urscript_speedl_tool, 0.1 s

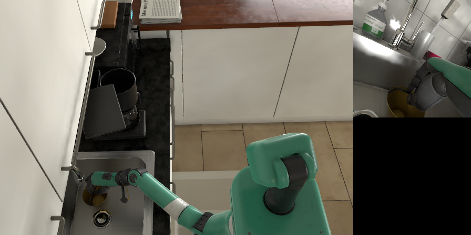R -413 1517 785, -45 89 2, -86 -44 27, 5, tips 21 45 153, 30 69 155, 5 70 155. Camera 2366, -2 78 62, 100 3 0

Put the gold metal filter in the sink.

speedl(in_tool([0.000, 0.000, 0.000, 0.00, 0.00, 0.00]), a=5)
rq_move(236)
set_thumb([0.000, 0.000, 0.000])
set_index([0.002, 0.023, 0.001])
set_middle([0.000, 0.000, 0.000])
